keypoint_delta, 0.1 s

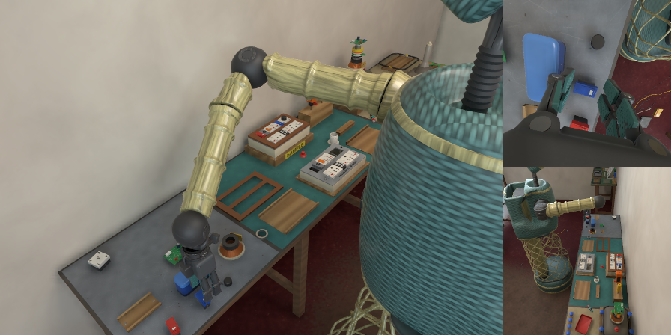R -178 866 609, 1 100 2, 66 1 -75, 53. Camera 933, -3 61 79, 100 6 0

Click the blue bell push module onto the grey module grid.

R501503501500499499500499499
